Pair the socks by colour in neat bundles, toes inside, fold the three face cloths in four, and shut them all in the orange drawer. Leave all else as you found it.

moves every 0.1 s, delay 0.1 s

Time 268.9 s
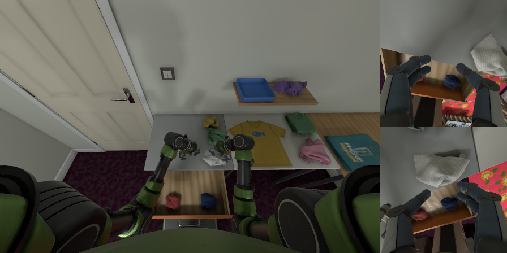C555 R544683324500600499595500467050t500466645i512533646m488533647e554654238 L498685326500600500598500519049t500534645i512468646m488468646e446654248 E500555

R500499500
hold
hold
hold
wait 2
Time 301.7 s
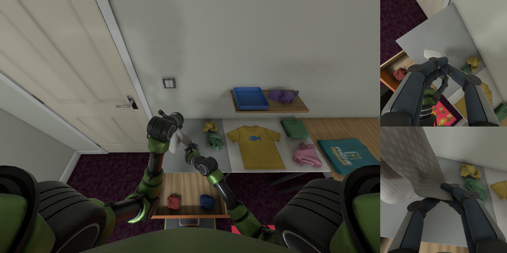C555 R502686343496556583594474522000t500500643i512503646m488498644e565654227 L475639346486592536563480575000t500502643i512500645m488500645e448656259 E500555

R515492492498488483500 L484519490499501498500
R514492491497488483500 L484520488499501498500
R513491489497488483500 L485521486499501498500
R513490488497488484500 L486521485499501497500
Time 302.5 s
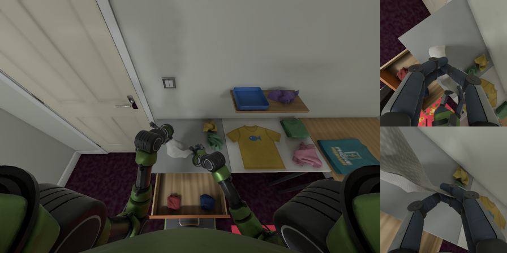C555 R510681337495561579571446546000t500501643i512502646m488498644e564654226 L466652339492594534563478574000t500502643i512500645m488500645e441657241 E500555

R509488477497488483500 L490524474498501497500
R508487475498488483500 L491524471
R507487473498488484500 L492524469499501497500
R506487471498489484500 L493523468499501497500
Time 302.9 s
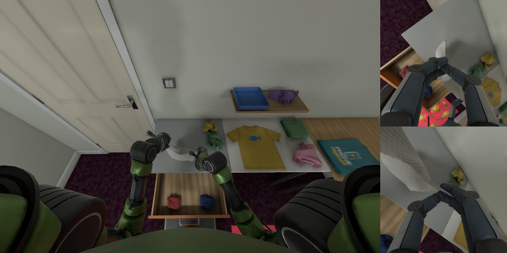C555 R513677330496564577553436556000t500501643i512502646m488498644e565654225 L463660331495594533563477574000t500502643i512500645m488500645e439655227 E500555

R505488471498489485500 L495522468
R504489472498490486500 L496520470499500498500
R503490477498492488500 L497518474499500498500
R502492482499494491500 L497514479
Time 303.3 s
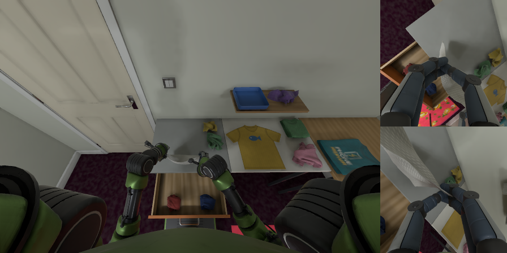C555 R515673320498566575532429563000t500501643i512502646m488498644e570653225 L461668320498595532563476574000t500502643i512500645m488500645e436649209 E500555

R502495488 L498509487
R501498494
hold
hold
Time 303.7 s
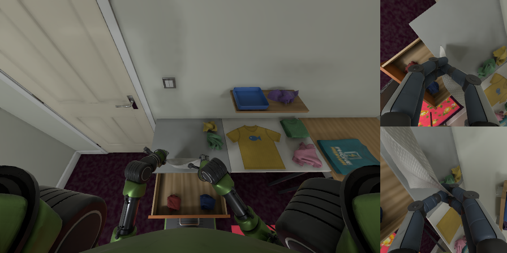C555 R515671317499567575525428565000t500501643i512502646m488498644e572653225 L460671316499595532563476574000t500502643i512500645m488500645e436647204 E500555

hold
hold
hold
hold
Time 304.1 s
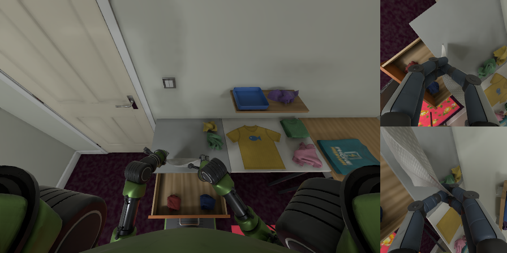C555 R515671317499567575525428565000t500501643i512502646m488498644e571652225 L460671316499595531563476574000t500502643i512500645m488500645e436647204 E500555

hold
hold
hold
hold
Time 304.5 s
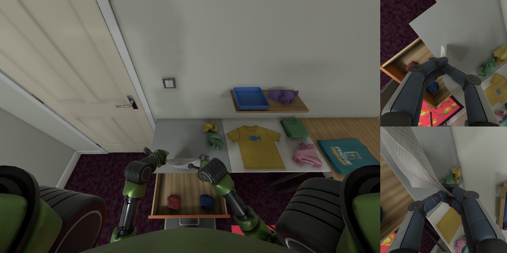C555 R515671317499567575525428565000t500501643i512502646m488498644e571652225 L460671316499595531563476574000t500502643i512500645m488500645e436647204 E500555

hold
hold
hold
hold
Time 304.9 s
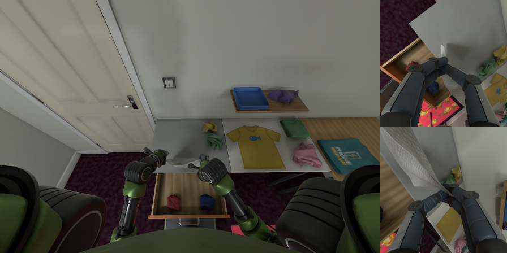C555 R515671317499567575525428565000t500501643i512502646m488498644e571652225 L460671316499595531563476574000t500502643i512500645m488500645e436647204 E500555

hold
hold
hold
hold
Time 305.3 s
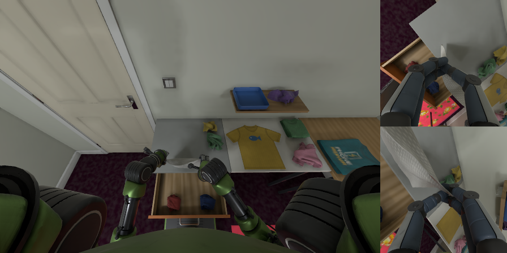C555 R515671317499567575525428565000t500501643i512502646m488498644e571652225 L460671316499595531563476574000t500502643i512500645m488500645e436647204 E500555

hold
hold
hold
hold
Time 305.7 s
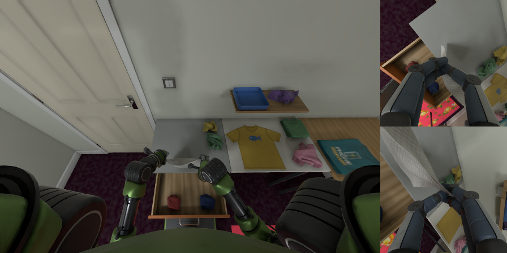C555 R515671317499567575525428565000t500501643i512502646m488498644e571652225 L460671316499595531563476574000t500502643i512500645m488500645e436647204 E500555

hold
R500501495 L500502495499500500500
R501503490 L500504491497500500500
R501506484 L499506485494500500500
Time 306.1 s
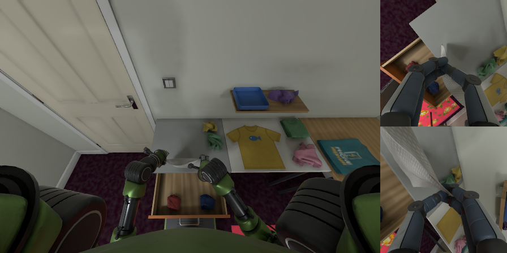C555 R515672316499567575525428565000t500501643i512502646m488498644e573652224 L460672315499595531563476574000t500502643i512500645m488500645e435646203 E500555

R502508480 L499507481491500500500
R502510477499500500500 L499509478489500500500
R502511475 L499510476488501500500
R502512474 L499512475489501500500
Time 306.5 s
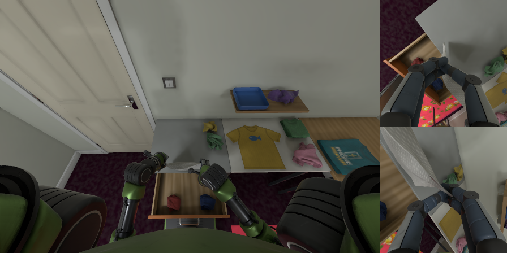C555 R516674310499567574525428565000t500501643i512502646m488498644e579650221 L460674309499598521563484576000t500502643i512500645m488500645e435646202 E500555

R502513475 L499513475491500500500
R502513476 L499514476494500500500t500479485i500518489
R501513478 L499513478496500500500
R501512481 L499512481t500484490i500513493m500513493
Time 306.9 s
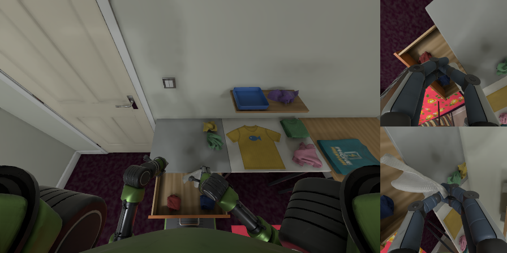C555 R516678302499567574525428565000t500501643i512502646m488498644e588646220 L460678301500599512563491577000t500499642i512501644m488501644e434643197 E500555

R501509485 L500509486
R501506491 L500506491499500500500
R500503495 Lt500487492i500511494m500511494
Lt500492495i500507496m500507496
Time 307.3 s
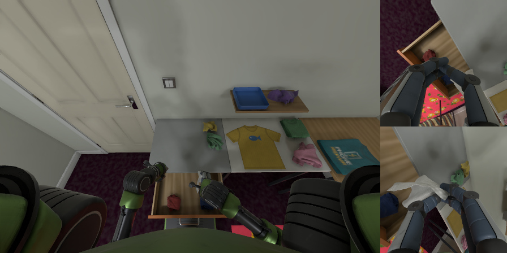C555 R519681295499567574525428565000t500501643i512502646m488498644e594644218 L462681295500599511564492577000t500500642i512501644m488501644e434640192 E500555

Lt500496497i500503498m500503498
Lt500499499i500500499m500501500
Lt500503501i500497501m500497501
Lt500504501i500497501m500497501
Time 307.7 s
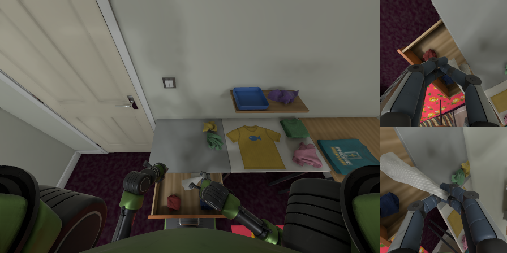C555 R517682297499567574525428565000t500501643i512502646m488498644e593644221 L460681297500599510563492577000t500501642i512499645m488499645e433640194 E500555

Lm500497501
R499500501 L500500501i500497501
Lt500503501m500497501
hold
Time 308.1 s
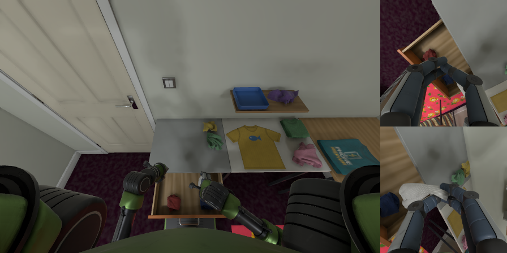C555 R519681295499567574525428565000t500501643i512502646m488498644e594644219 L462681295500599510564492577000t500503642i512498645m488498645e434640192 E500555

Lt500504501i500497501
Lm500497501
Li500496501
Lm500496501
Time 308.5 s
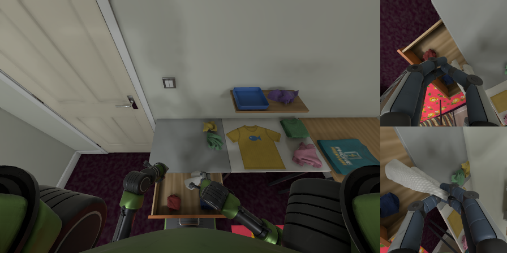C555 R516682297499567574525429565000t500501643i512502646m488498644e593644221 L460682297500599510563492577000t500503642i512498645m488498645e433640194 E500555

Lt500504501i500496502
hold
Li500496502m500496502
hold
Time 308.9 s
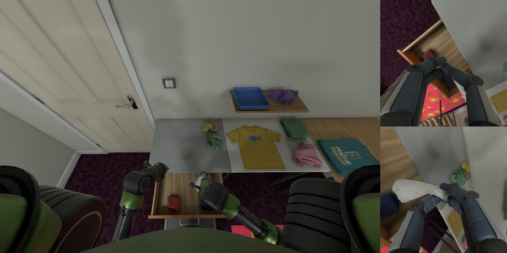C555 R516682297499567574525428565000t500501643i512502646m488498644e593644221 L460682297500599510563492577000t500505642i512495646m488496646e433640194 E500555

Lt500497499i500503499m500502499
Lt500485493i500513494m500513494
Lt500475485i500521488m500521488
hold
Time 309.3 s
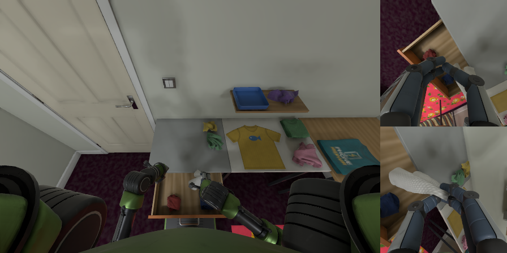C555 R516682297499567574525428565000t500501643i512502646m488498644e593644221 L460681297500599510563492577000t500504642i512496646m488496646e433640194 E500555

Lt500486492i500513493m500513493
Lt500494497i500507497m500507497
Lt500499500i500502500m500502500
Lt500506503i500497502m500497502
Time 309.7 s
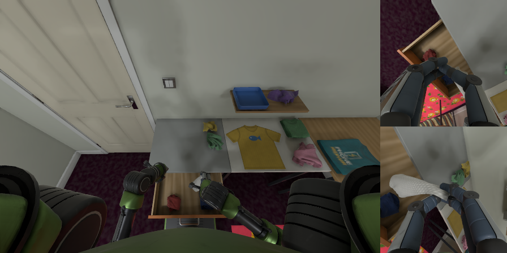C555 R516682297499567574525428565000t500501643i512502646m488498644e593644221 L460682297500599510563492577000t500500640i512499645m488498645e433640194 E500555

Lt500506502i500496501m500497501
Lm500497501
hold
Lt500504502
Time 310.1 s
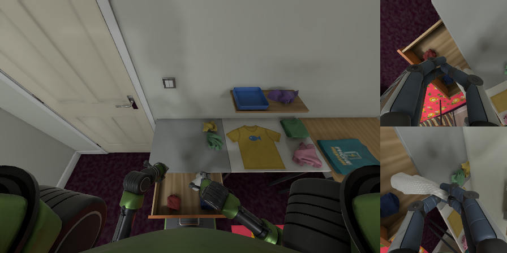C555 R516682297499567574525428565000t500501643i512502646m488498644e593644221 L460682297500599510563492577000t500503641i512496646m488496646e433640194 E500555

hold
Lt500497499i500504499m500503499
Lt500485491i500514493m500513493
Lt500475484i500522488m500521488
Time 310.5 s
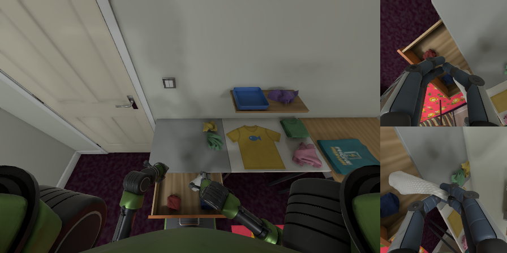C555 R516682297499567574525428565000t500501643i512502646m488498644e593644221 L460682297500599510563492577000t500505643i512495646m488495646e433640194 E500555

Lt500480487i500518490m500517490
Lt500489494i500511495m500510495
Lt500496498i500505498m500505498
Lt500502502i500500501m500500501
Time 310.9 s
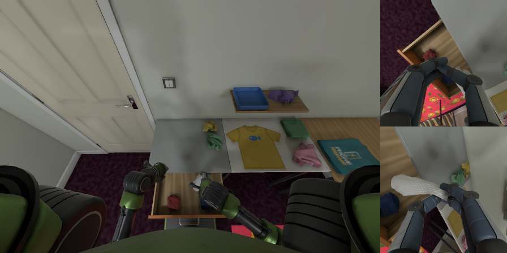C555 R516682297499567574525428565000t500501643i512502646m488498644e593644221 L460681297500599510563492577000t500500640i512499644m488499644e433640194 E500555

Lt500506503i500496502m500496502
Lt500506503
Lt500505502
hold
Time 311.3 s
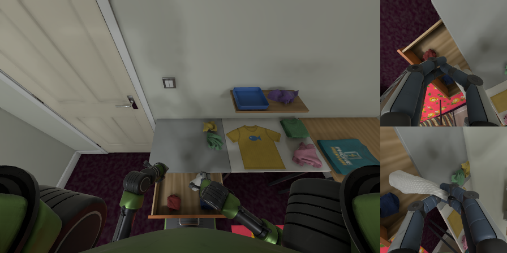C555 R516682297499567574525428565000t500501643i512502646m488498644e593644221 L460682297500599510563492577000t500503641i512497646m488497646e433640194 E500555

hold
hold
Lt500499500i500501500m500501500
Lt500488494i500510495m500510495
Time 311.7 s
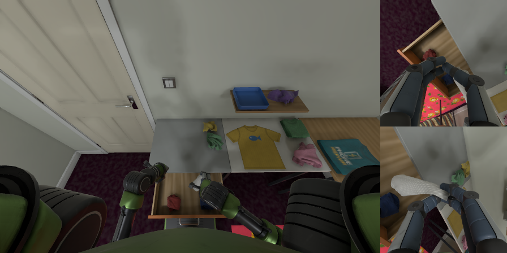C555 R516682297499567574525428565000t500501643i512502646m488498644e593644221 L460682297500599510563492577000t500506643i512495647m488495646e433640194 E500555

Lt500477486i500519489m500519489
Lt500477486i500519489m500519489
Lt500486492i500513493m500513493
Lt500494497i500507497m500507497
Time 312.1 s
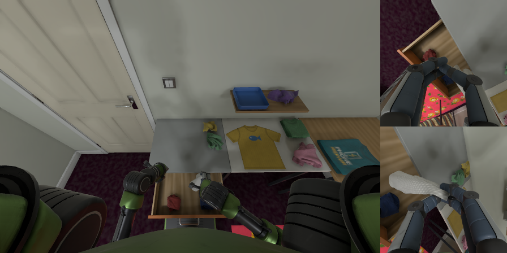C555 R516682297499567574525428565000t500501643i512502646m488498644e593644221 L460681297500599510563492577000t500499640i512499645m488499644e433640194 E500555

Lt500501500i500502499m500502499
Lt500506503i500497502m500497502
Lt500506503i500497502m500497502
Lt500505502i500497501
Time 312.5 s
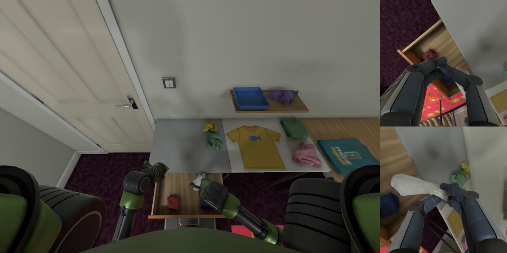C555 R516682297499567574525428565000t500501643i512502646m488498644e593644221 L460682297500599510563492577000t500502641i512497646m488497646e433640194 E500555

hold
hold
hold
Lt500494497i500506497m500505497
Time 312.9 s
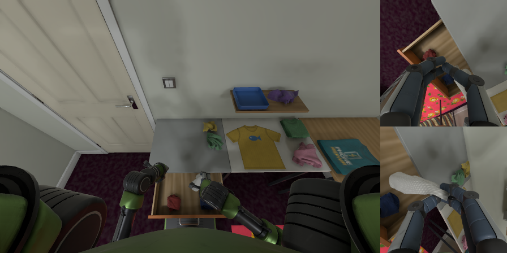C555 R516682297499567574525428565000t500501643i512502646m488498644e593644221 L460682297500599510563492577000t500506642i512495647m488496647e433640194 E500555

Lt500482490i500515492m500514492
Lt500475483i500522487m500521487
Lt500480488i500517491m500517491
Lt500490494i500511495m500510495
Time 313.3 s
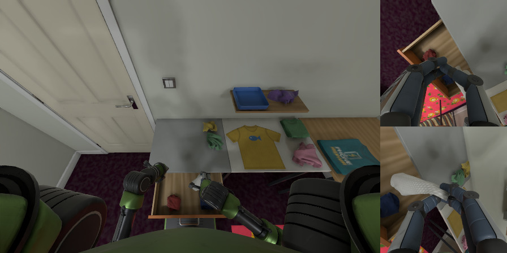C555 R516682297499567574525428565000t500501643i512502646m488498644e593644221 L460681297500599510563492577000t500499639i512500644m488499644e433640194 E500555

Lt500496498i500505498m500505498
Lt500502501i500500501m500500501
Lt500507503i500496502m500496502
Lt500506503m500496502
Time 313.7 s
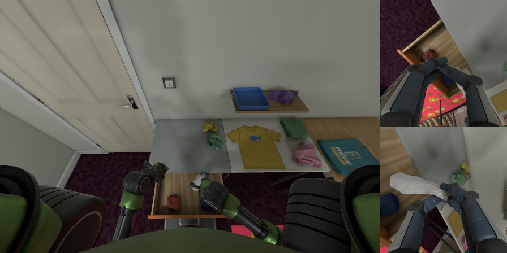C555 R516682297499567574525428565000t500501643i512502646m488498644e593644221 L460682297500599510563492577000t500501640i512498645m488498645e433640194 E500555

Li500497501
hold
hold
hold
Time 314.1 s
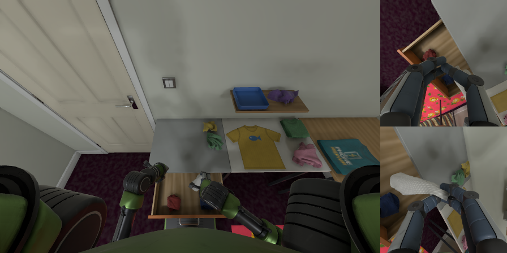C555 R516682297499567574525428565000t500501643i512502646m488498644e593644221 L460682297500599510563492577000t500505642i512496646m488495647e433640194 E500555

Lt500501500i500501500m500501499
Lt500488494i500510495m500511495
Lt500478486i500519489m500519489
Lt500476485i500521488m500521488
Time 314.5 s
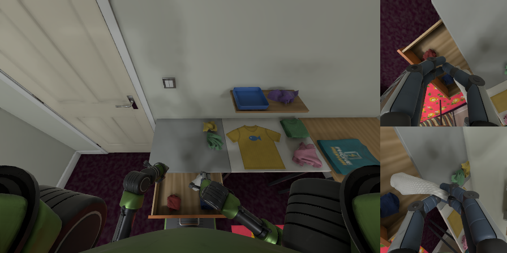C555 R516682297499567574525428565000t500501643i512502646m488498644e593644221 L460682297500599510563492577000t500503641i512497646m488497646e433640194 E500555

Lt500485491i500514492m500514492
Lt500492496i500508496m500508496
Lt500499500i500502499m500503499
Lt500504502i500498501m500498501
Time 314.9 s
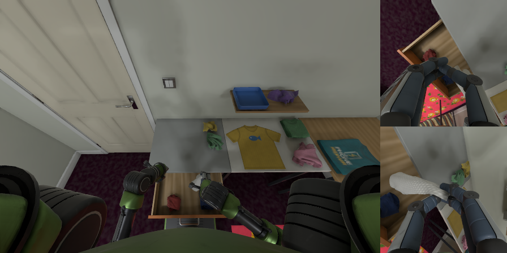C555 R516682297499567574525428565000t500501643i512502646m488498644e593644221 L460681297500599510563492577000t500500640i512499644m488499645e433640194 E500555

Lt500506503i500496502m500496502
hold
Lt500505502
hold
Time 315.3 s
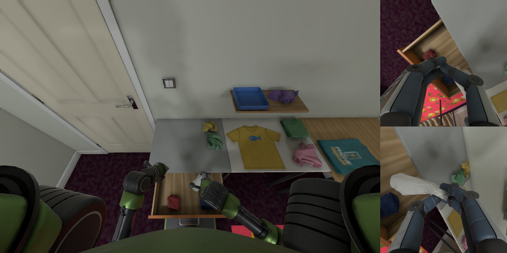C555 R516682297499567574525428565000t500501643i512502646m488498644e593644221 L460682297500599510563492577000t500502641i512497646m488497646e433640194 E500555

hold
hold
hold
Lt500491496i500508496m500508496
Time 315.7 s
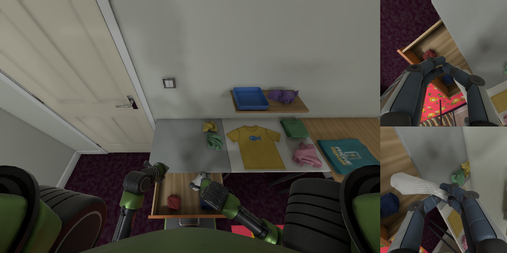C555 R516682297499567574525428565000t500501643i512502646m488498644e593644221 L460682297500599510563492577000t500506642i512495647m488495647e433640194 E500555

Lt500480489i500517491m500517491
Lt500475484i500522487m500522487
Lt500480487i500518490m500518490
Lt500488493i500511494m500511494
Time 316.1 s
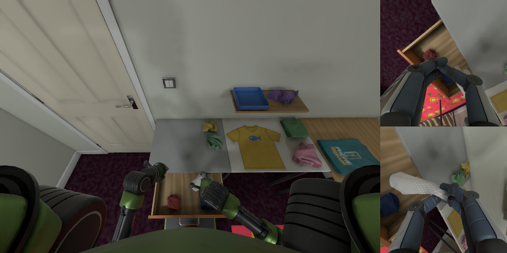C555 R516682297499567574525428565000t500501643i512502646m488498644e593644221 L460681297500599510563492577000t500499639i512500644m488500644e433640194 E500555

Lt500495497i500506497m500506497
Lt500500501i500501500m500501500
Lt500506503i500496502m500496502
Lt500506503i500496502m500496502
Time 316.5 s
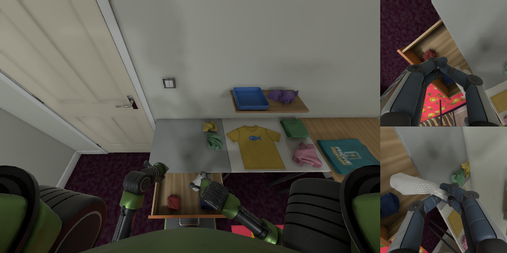C555 R516682297499567574525428565000t500501643i512502646m488498644e593644221 L460682297500599510563492577000t500502641i512497646m488497646e433640194 E500555

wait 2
R500498503501499500500 L501501502501502500500t500506502i500497501m500497501
R500495507 L502502503503504500500t500514503i500488502m500488502
R499492511502499501500 L503503506506508501500t500524503i500478502m500479502
R498489514503498501500 L504504507508512501500t500525501i500475500m500475500
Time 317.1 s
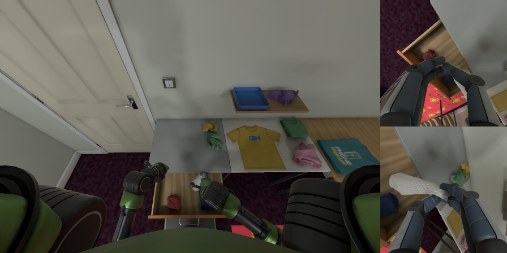C555 R516681299498567574524428565000t500501643i512502646m488498644e591645220 L460682297500599512565491575003t500511644i512490648m488491648e433640194 E500555

R498487516504498501500 L505505509510515501500t500518500
R498486518505498500500 L506506509511516501500t500508500i500490499m500490499
R499485519505498500500 L506506510512517501500i500497499
R498485520505497500500 L506506510512517502500t500500501
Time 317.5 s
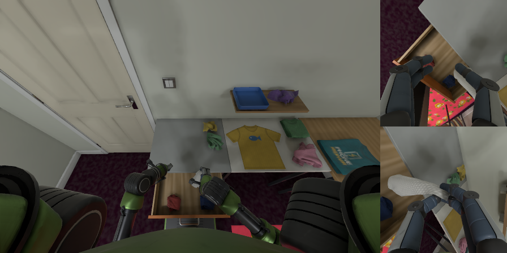C555 R516677304496563577524425562000t500501643i512502646m488498644e587646219 L462684300501597523577485562045t500532644i512469647m488470648e435639192 E500555

R498484521504497501500 L506506510512517502500t500499501m500501500
R498484521504497501500 L506507510512517502500i500501500m500501499
R498485521504497501500 L507507510512517501500t500499500
R497485521504496501500 L507507509512517501500t500499500
